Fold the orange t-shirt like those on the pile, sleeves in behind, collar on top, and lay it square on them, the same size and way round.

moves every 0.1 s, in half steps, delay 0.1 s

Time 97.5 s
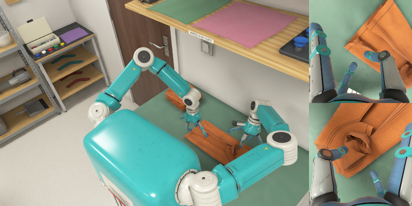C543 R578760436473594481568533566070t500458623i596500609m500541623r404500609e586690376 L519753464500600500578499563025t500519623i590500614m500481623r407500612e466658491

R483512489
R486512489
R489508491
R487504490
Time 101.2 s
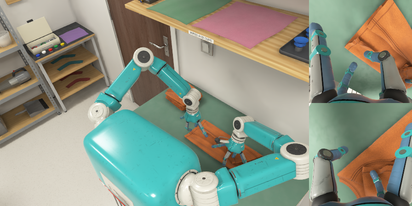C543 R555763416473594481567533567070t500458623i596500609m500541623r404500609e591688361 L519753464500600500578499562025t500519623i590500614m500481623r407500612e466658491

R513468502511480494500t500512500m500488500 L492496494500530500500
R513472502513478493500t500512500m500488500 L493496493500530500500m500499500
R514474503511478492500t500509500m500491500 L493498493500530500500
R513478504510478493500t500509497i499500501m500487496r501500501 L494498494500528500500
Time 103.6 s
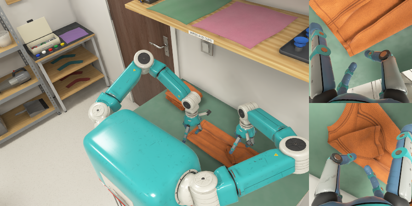C543 R575753432500600498434501575028t500479623i593500612m500520623r410500613e590684364 L518754458500600500580500440028t500521623i590500614m500479623r407500611e466664494

R508498517503462500500 L507500490500528500500
R507498518501462501500 L507500490500528500500
R505498520500464500500 L509500492500526500500
R505498523501464499500 L509500489499526499500
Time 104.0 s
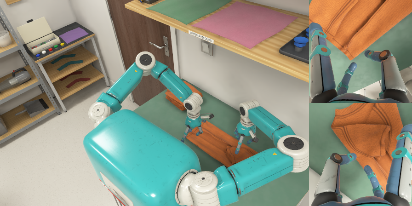C543 R576753436500600499417500556028t500479623i593500612m500520623r410500613e590685366 L519754456499600500568500427028t500521623i590500614m500479623r407500611e468666494

R504498524501462499500 L509500489499526499500
R503500525500462500500 L509500489501528499500
R501500527500462500500 L511500489501528499500
R500500528501462501500e488502531 L511500489500526500500
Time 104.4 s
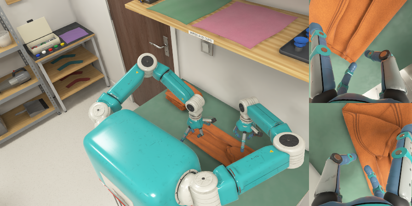C543 R578754442500600499404500527028t500479623i593500612m500520623r410500613e588687372 L522755454500600500549500413028t500521623i590500614m500479623r407500611e470668492

R498500530501464501500 L509500489500526500500e511502489
R497500531500464500500 L509500489500528500500
R496500530501462499500 L511500489500528500500
R494502528501462499500 L511502489500524500500
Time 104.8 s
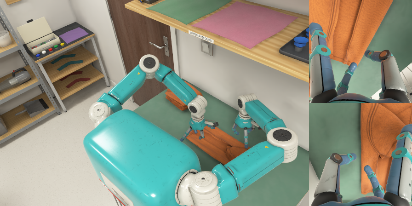C543 R577755449500600499400500500028t500479623i593500612m500520623r410500613e585688378 L524755452499600500531500405028t500521623i590500614m500479623r407500611e472670490

R494500528500462500500 L514500489501518499500
R493500527500462500500 L513500487501512499500
R490500527500462500500 L514502489501508499500
R490500524500464500500 L516502490503506500500
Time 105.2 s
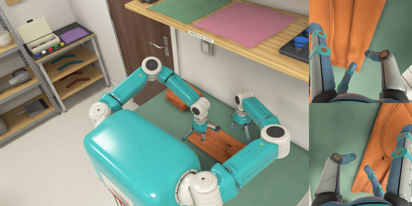C543 R576755455500600499404500472028t500479623i593500612m500520623r410500613e581690384 L528756450500600501521501402028t500521623i590500614m500479623r407500611e475671488

R488500523501472501500 L518500490503506500500
R487502518500482503500 L520500492504506499500
R487502518500488503500 L520500492503506497500
R487502518500490503500 L523502492501506499500
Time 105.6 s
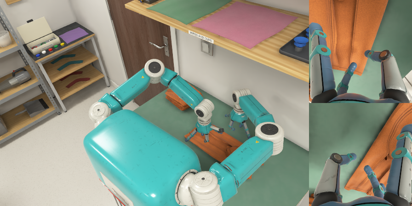C543 R574756459498600499410498457028t500479623i593500612m500520623r410500613e579691388 L531757448500600503517503401028t500521623i590500614m500479623r407500611e477672485

R489500520499492504500 L524502490503506500500
R486502520499494504500 L526502489504506499500
R486502520499494504500 L526500492504506499500
R486502520499492504500 L527500493501506499500
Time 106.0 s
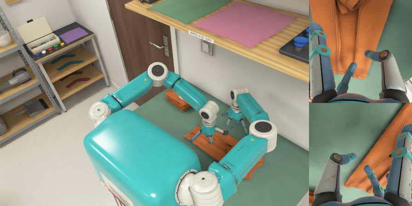C543 R571757464495600497413494452028t500479623i593500612m500520623r410500613e574693394 L537758446501600505512505401028t500521623i590500614m500479623r407500611e482675480

R487502521499492504500 L530502493501506499500
R487502521500492503500 L531502492504506499500
R486502520500492503500 L530500490504506499500
R484502518499492504500 L530500490504506499500
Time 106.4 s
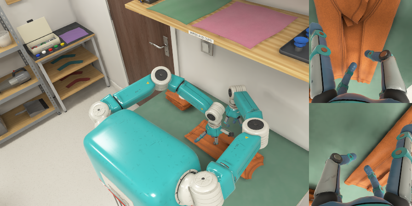C543 R568759469492600496416491446028t500479623i593500612m500520623r410500613e569695399 L544759445502600507508507401028t500521623i590500614m500479623r407500611e485678475

R484502518499494504500 L531502492501506499500
R486502517499494504500 L531502492501506499500
R491500511 L518500496
R496498504500498500500 L506498497501502499500
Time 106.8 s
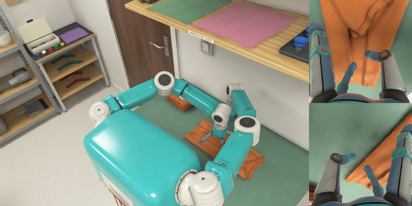C543 R565760472489599494419488443028t500479623i593500612m500520623r410500613e563697404 L550760444502600508504508400028t500521623i590500614m500479623r407500611e488681470

hold
hold
hold
Re500498500 L499498499e500514506
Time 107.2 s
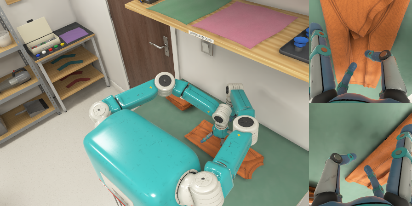C543 R565759472490599494419488443028t500479623i593500612m500520623r410500613e563697404 L550759444503600508503508400028t500521623i590500614m500479623r407500611e488681470

Le496528513
Le496540516
L499496499e494540514
Le497530508
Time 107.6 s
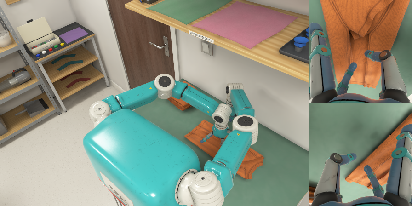C543 R565760472490599494419488443028t500479623i593500612m500520623r410500613e563697404 L550760444503600508504508400028t500521623i590500614m500479623r407500611e487689473

hold
hold
hold
hold
R499498499 B500500498
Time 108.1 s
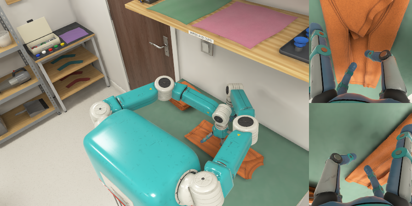C543 R565759472490599494419488443028t500479623i593500612m500520623r410500613e563696404 L550759444503600508504508400028t500521623i590500614m500479623r407500611e487690473

B500500488
B500500472
R501496496 L500498494 B500499455
B500498444
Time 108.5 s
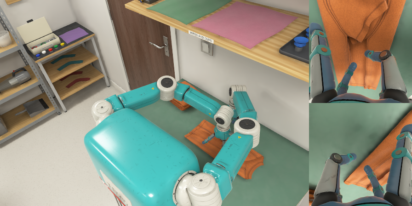C543 R571759465489599495415488449028t500479623i593500612m500520623r410500613e564696397 L554759437503600508496508400028t500521623i590500614m500479623r407500611e493690472

B500496437
R500500500 L500498500 B500494432
R500498497 B501491434
B500489441
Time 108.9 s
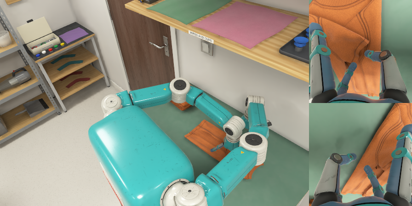C543 R583760445489599497407488464028t500479623i593500612m500520623r410500613e564696382 L561760421505600508479508403028t500521623i590500614m500479623r407500611e505690467

B500486451
B500484460
B501482475
R497498501
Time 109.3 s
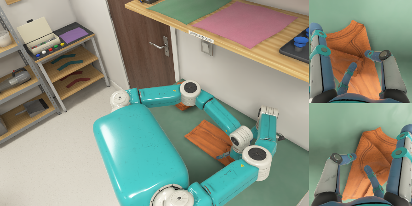C543 R590760429488599499403488478028t500479623i593500612m500520623r410500613e561696366 L564760408506600507466508406028t500521623i590500614m500479623r407500611e517690459

L497496501
R496496500
R499496502
hold
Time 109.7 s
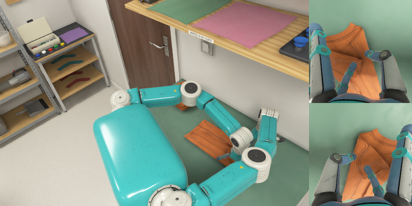C543 R589760428488599499403488478028t500479623i593500612m500520623r410500613e561696366 L564759408506600507465508407028t500521623i590500614m500479623r407500611e517690459

hold
hold
hold
hold
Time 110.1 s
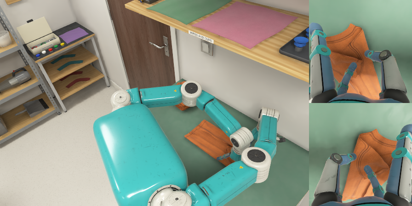C543 R589759428488599499403488478028t500479623i593500612m500520623r410500613e560696366 L564759407506600507465508407028t500521623i590500614m500479623r407500611e517690459

R501502498 L501502498 B500500500
R502506496 L502506494
R502506490 L499508487
R505512498 L509512495498500499500
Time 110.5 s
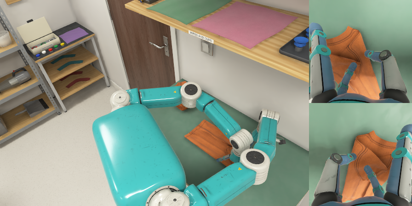C543 R589760426488599499403488479028t500479623i593500612m500520623r410500613e559697365 L563760405506600507464509407028t500521623i590500614m500479623r407500611e517691457

R507518499 L510516498
R502514494 L505514493498500499500
R503512488501500498500 L504512486498500499500
R505514487 L507514488
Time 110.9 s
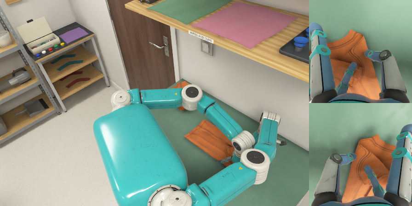C543 R591765426489599499403489478028t500479623i593500612m500520623r410500613e560700365 L566765405506600505465507407028t500521623i590500614m500479623r407500611e517694455

R507512490 L508512490498500499500
R505506493 L503506493
L500500496
R499498497
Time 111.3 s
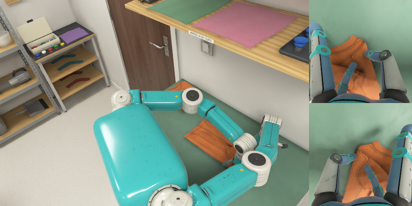C543 R592767425489599499403489478028t500479623i593500612m500520623r410500613e561701365 L567767403506600504465506406028t500521623i590500614m500479623r407500611e517696453

R498498499500502500500
hold
hold
hold
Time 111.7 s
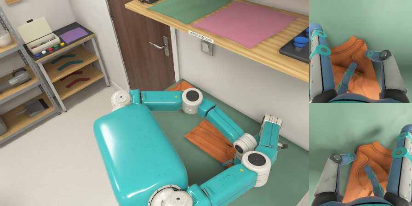C543 R592767425489599499403489479028t500479623i593500612m500520623r410500613e561701365 L567767403506600504465506406028t500521623i590500614m500479623r407500611e517696453

hold
R498498499 L498498499
R498500499 L498500499
R498502499 L498502499
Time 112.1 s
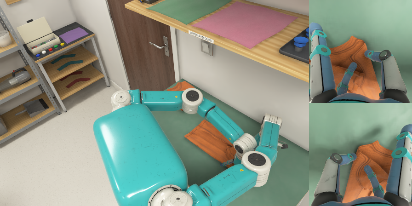C543 R592767425489599499403489479028t500479623i593500612m500520623r410500613e561701365 L567767403506600504465506406028t500521623i590500614m500479623r407500611e517696453

R498504499 L498504499
R498504499 L500504500
R496502498 L500502500
R496502498 L498502499
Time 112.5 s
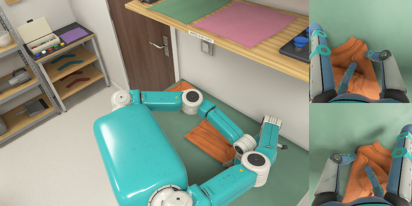C543 R592769425489599499403489479028t500479623i593500612m500520623r410500613e560702365 L568768403506600504465506406028t500521623i590500614m500479623r407500611e517697452

R498502499 L498502499
R498504499 L498502499
R498502499 L500502500
R498502499 L500502500
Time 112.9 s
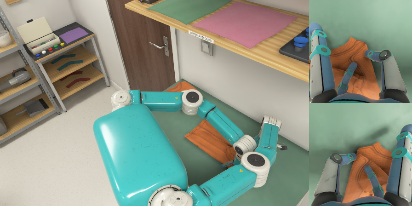C543 R592770425488599499403489479028t500479623i593500612m500520623r410500613e560702365 L568770403506600504465506406028t500521623i590500614m500479623r407500611e516697452

R498502499 L498502499
R498504499 L498502499
R498502499 L498502499
R498502499 L498502499
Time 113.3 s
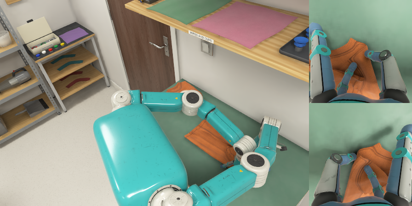C543 R592771425488599499403489479028t500479623i593500612m500520623r410500613e560703365 L568770403506600504465506406028t500521623i590500614m500479623r407500611e516698452

R498502499 L498502499
R498504499
L500502500t500501501
hold
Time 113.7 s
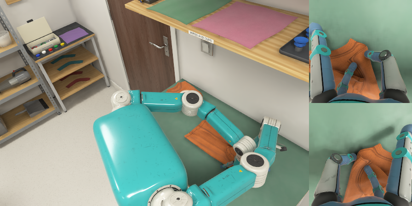C543 R592771425489599499403489479027t500480623i593500612m500520623r410500613e560703365 L568771403506600504465506406027t500520623i590500614m500479623r407500611e516698452

hold
Rt500503501m500497501r494500495 Lt500497501i506500495m500504500
R496504498t500504500m500496500 Lt500496500m500505500
Rm500495500 L499502502t500496500i506500495
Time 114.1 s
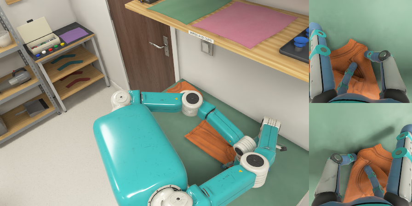C543 R592771425489599499403489479024t500482623i593500612m500519624r407500611e560703365 L568771403506600504465506406023t500517623i593500612m500481623r407500611e516698452

Rt500504500m500494499 Lt500496500m500505500
Rt500504501 Lt500496501m500506500
Rm500495500 L498504499
Rt500504500m500495500 Lt500496500m500506499
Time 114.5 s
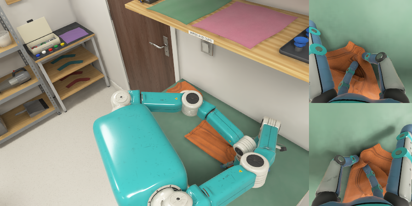C543 R592772425489599499403489479016t500487623i593500612m500516623r404500609e560704365 L568771403506600504465506406015t500513623i596500609m500484624r407500611e516698452

R498504499t500505500m500495500 Lt500495500m500503499
Rt500505500m500499500 Lm500501499
Rt500505500 L498502499t500496500
Rt500505500 L498502499t500496500
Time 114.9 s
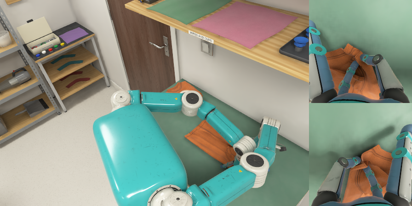C543 R591772425488599499403488479009t500492623i593500612m500515624r404500609e560704365 L568771403506600505465507406009t500507623i596500609m500485623r407500611e516698452

Rt500505500 L498504499t500496500
Rt500505500 Lt500496500m500501500
Rt500506500 Lt500496500
Rt500506496m500491496 Lt500496500
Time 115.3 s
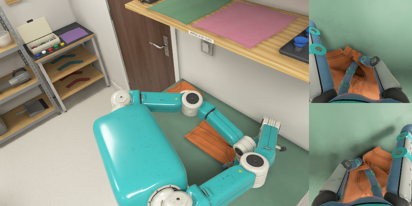C543 R591772425488599499403488479005t500497624i593500612m500515624r404500609e560704365 L568771403506600505465506406005t500503623i596500609m500484624r407500611e516698452

Rt500518486i501500499m500473483r502500502 Lt500495497m500509496
Rt500527475i499500501m500461467r505500504 Lt500484488i498500502m500527484r499500499
R501504498t500529473i496500503m500460463r507500506 Lt500475477i495500504m500539468r502500502
Ri495500503 Lt500473474i493500506m500540463r504500503
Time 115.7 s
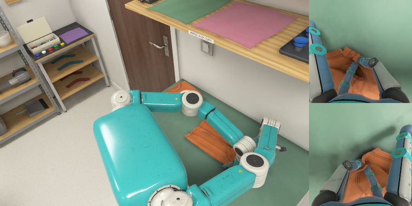C543 R591772425488599499403488479000t500499622i591500613m500512622r408500612e560704365 L568771403506600505465507406000t500500622i595500610m500487622r408500612e516699452

R501504498i495500503m500461464r505500504 Lr505500504
Ri494500504r505500504 Li495500504r505500504
Ri494500503r505500503 L498504499i495500504r505500504
Ri494500503 Li495500503r503500502
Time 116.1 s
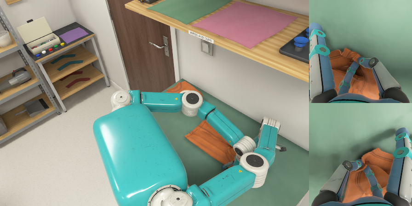C543 R591772425488599499403488479000t500499622i584500618m500512622r413500616e560704365 L568771403506600505465506406000t500499621i588500615m500487622r413500616e516699451

Ri494500503r502500501
Ri494500503r504500502 Li498500501
Rr505500503 Li496500502r499500499
R500506500r505500503 Li495500503
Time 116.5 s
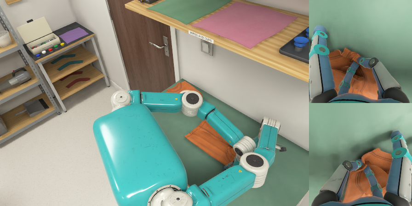C543 R591772425488599499403488479000t500499622i578500621m500512622r417500618e560704365 L568771403506600505465507406000t500499621i584500617m500487622r417500619e516699451

Rr505500502 L498504499i495500503
R501504498 Li495500502
Rr502500501 Lr497500498
Rr503500501 Li498500501
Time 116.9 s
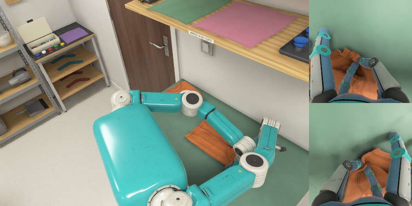C543 R591772425488599499403488479000t500499622i576500622m500512622r423500621e559704366 L568771403506600505465507406000t500499621i578500621m500487622r419500620e516699451

Rr502500501 Li498500501
Li498500501
hold
hold
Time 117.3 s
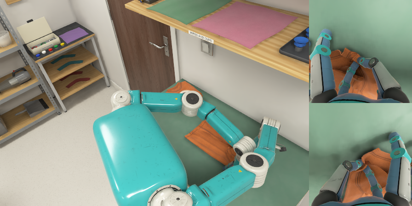C543 R591772425488599499403488479000t500499622i576500622m500512622r424500622e559704366 L568771403506600505465507406000t500499621i576500622m500487622r419500620e516699451

hold
hold
hold
R498498499 L497500501
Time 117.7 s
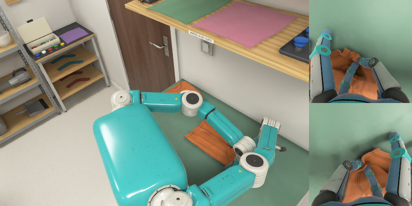C543 R591772425488599499403488479000t500499622i576500622m500512622r424500622e560704366 L568771403506600505465507406000t500499621i576500622m500487622r419500620e516699451

R497492501 L497494503
R497486503 L495486502
R496476505 L494478504
R493472506 L493474506
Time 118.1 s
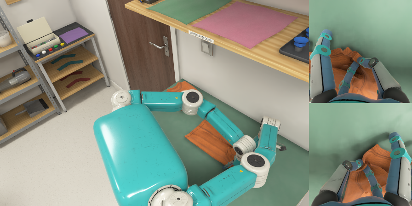C543 R591770425489599499403489479000t500499622i576500622m500512622r424500622e560703365 L567769404506600504465506406000t500500621i576500622m500488622r418500620e517697453

R493472506 L493474506499502502500
R494474504 L494474504
R494474504 L495476502
R495478502 L497480503
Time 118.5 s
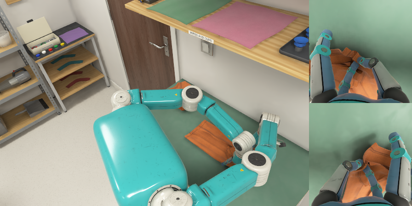C543 R590764427489599499403489479000t500499622i576500622m500512622r424500622e561700365 L566764405505600504464506407000t500500621i576500622m500488622r418500620e517694456

R495482502 L496484505
R497490501500498500500 L497490503
L498494499
hold
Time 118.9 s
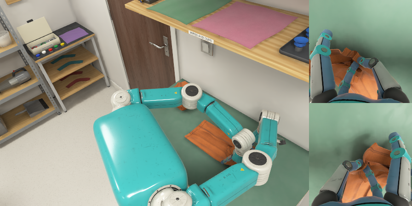C543 R590762427489599499403489478000t500499622i576500622m500512622r424500622e561699365 L566762406505600504464506407000t500500621i576500622m500488622r418500620e517692457

R498496499
hold
R497486501501502498500 L496488500
R497474503 L492476499
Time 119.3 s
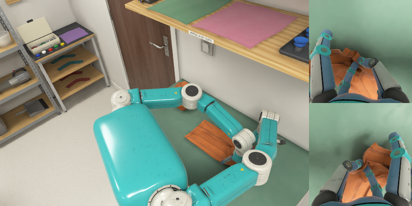C543 R590762427489599499403489479000t500499622i576500622m500512622r425500622e561698364 L566762406505600504464506407000t500500621i576500622m500488622r418500619e517692457

R495468507 L490470502501498498500
R491470511 L488472508
R487470514 L486472512500500500500
R487470516 L484470513
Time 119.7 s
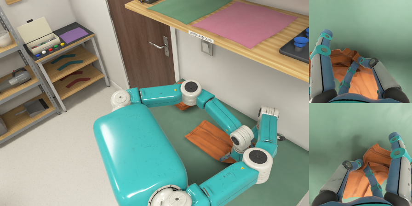C543 R588756429489599499403489479000t500499622i576500622m500512622r425500622e561695365 L564756407506600504465506407000t500500621i576500622m500488622r418500619e517688461

R485470520 L480468516
R483468521 L477468519
R479468524 L475468522
R478470526 L474470521
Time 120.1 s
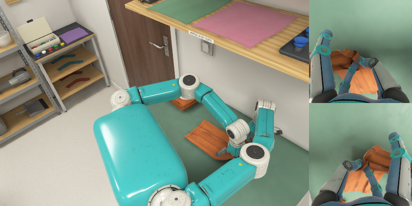C543 R585750433489599499403489479000t500499622i576500622m500512622r425500622e560693368 L560750410506600504465506407000t500500621i576500622m500488622r418500619e516684466

R478470527 L473472523
R475472529 L474474526
R475476529 L474476526
R476478527 L474478526
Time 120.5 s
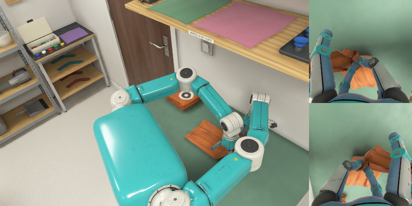C543 R580744440489599499403489479000t500499622i576500622m500512622r425500622e555690375 L554744416506600504465506407000t500500621i576500622m500488622r418500619e514679475

R477480525 L476482527
R477482523 L477484523
R479486519 L481486520499500502500
R482488516 L482488516
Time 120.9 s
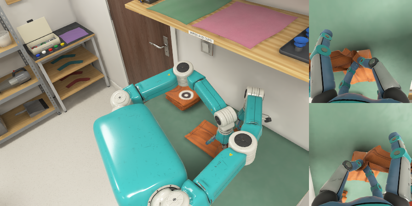C543 R576741445489599499403489479000t500499622i576500622m500512622r425500622e552688378 L550742421506600504465506407000t500500621i576500622m500488622r417500619e512677481

R489492511 L487492510498500499500
hold
hold
hold
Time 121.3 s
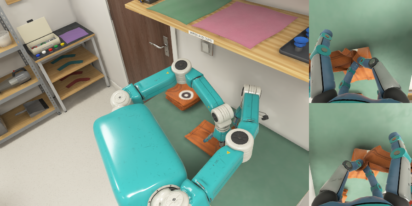C543 R574741446489599499403489479000t500499622i576500622m500512622r425500622e550688381 L548741423507600503465505407000t500500621i576500622m500488622r417500619e510676484

hold
hold
R500498496 L501498498 B500500503
R502498494498502499500 L502498496 B500500506
R502496494 L500498494500502500500 B500500510
